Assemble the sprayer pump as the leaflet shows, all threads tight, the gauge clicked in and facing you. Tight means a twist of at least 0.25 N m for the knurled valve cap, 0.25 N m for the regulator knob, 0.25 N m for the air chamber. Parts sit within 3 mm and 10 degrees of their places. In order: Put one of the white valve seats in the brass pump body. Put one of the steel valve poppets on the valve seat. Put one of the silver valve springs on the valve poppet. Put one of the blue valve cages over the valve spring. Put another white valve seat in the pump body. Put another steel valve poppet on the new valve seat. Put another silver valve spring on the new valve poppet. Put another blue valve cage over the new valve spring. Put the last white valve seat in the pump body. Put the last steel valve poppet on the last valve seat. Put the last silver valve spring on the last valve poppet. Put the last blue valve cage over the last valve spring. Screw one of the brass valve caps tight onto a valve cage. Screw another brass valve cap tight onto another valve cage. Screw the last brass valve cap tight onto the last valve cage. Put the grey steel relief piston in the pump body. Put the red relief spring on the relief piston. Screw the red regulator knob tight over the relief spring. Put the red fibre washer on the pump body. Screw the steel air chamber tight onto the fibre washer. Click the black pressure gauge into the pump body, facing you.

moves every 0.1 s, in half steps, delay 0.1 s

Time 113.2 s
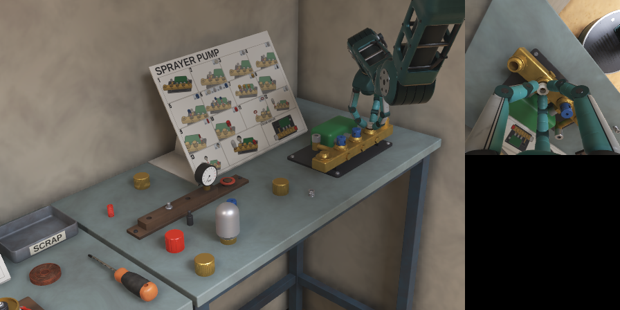C526 R578653621505600508449509414018t500483653i515509652m485509652e573595535

R498502499
R498500496
R498500496499500502500
R500502500495500503500
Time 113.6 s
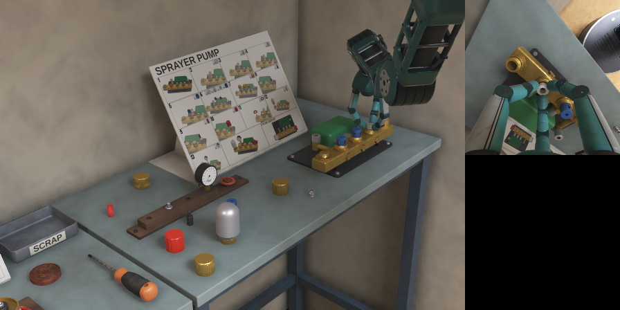C526 R578653620504600508449509414018t500483653i515509652m485509652e573596535

R503502503488502506500
R502502504488500506500
R500500503493500505500
R502498501497500503500
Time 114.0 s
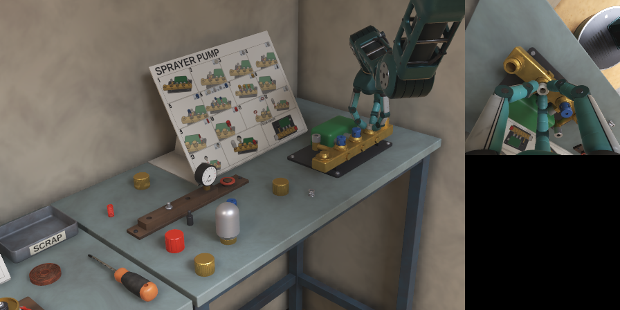C526 R578653621500600501449501414018t500483653i515509652m485509652e574593539

hold
R500500500
hold
Rt500504498i496498498m504498499
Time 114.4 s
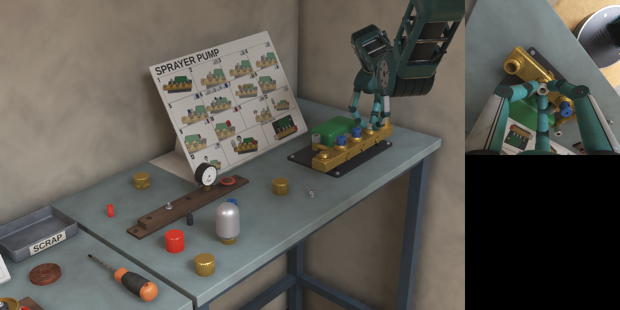C526 R578653621500600500449500414018t500483653i515509652m485509652e574593540

Rt500501499i498499499m501499499
Rt500499500i501500500m499500500
Rt500499500i501501500
Rt500498500i502501500m498501500
